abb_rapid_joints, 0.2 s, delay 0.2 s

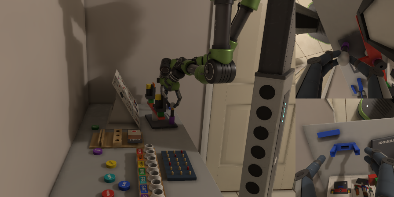R joints -15 14 67 -39 -66 -105, 571 -156 94, 0 0 -100, -67 75 0, 97, tips 0 -58 146, 12 56 147, -12 56 147. L joints -37 -12 103 -30 -70 -118, 379 49 131, -5 -6 -100, 95 31 -7, 16, tips 0 16 143, 12 -17 146, -12 -17 146. Torso joints 803. Base. Camera -334 1276 578, 56 -78 -28, -81 -59 2
T_ROB_R: MoveAbsJ [-14.9,13.6,67.3,-39.0,-65.9,-105.3], vmax, fine, tool0;
T_ROB_R: g_MoveTo 96.6;
T_ROB_R: Set_thumb [0.0,-57.6,145.6];
T_ROB_R: Set_index [11.5,55.9,146.6];
T_ROB_R: Set_middle [-11.5,56.3,146.6];
T_ROB_L: MoveAbsJ [-37.1,-12.0,103.1,-30.2,-69.8,-118.5], vmax, fine, tool0;
T_ROB_L: g_MoveTo 16.3;
T_ROB_L: Set_thumb [0.0,16.4,143.3];
T_ROB_L: Set_index [11.5,-16.9,145.8];
T_ROB_L: Set_middle [-11.5,-17.1,145.9];
Set_torso [802.8];
Set_base [0.0,0.0,0.0];

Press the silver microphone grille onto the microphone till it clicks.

T_ROB_R: g_MoveTo 97.1;
T_ROB_R: Set_thumb [0.0,-57.9,145.6];
T_ROB_R: Set_index [11.5,56.2,146.5];
T_ROB_R: Set_middle [-11.5,56.5,147.0];
T_ROB_L: MoveAbsJ [-37.2,-11.9,101.4,-30.5,-68.4,-117.5], vmax, fine, tool0;
T_ROB_L: g_MoveTo 1.7;
T_ROB_L: Set_thumb [0.0,-15.1,125.8];
T_ROB_L: Set_index [11.5,12.3,131.3];
T_ROB_L: Set_middle [-11.5,12.4,130.7];
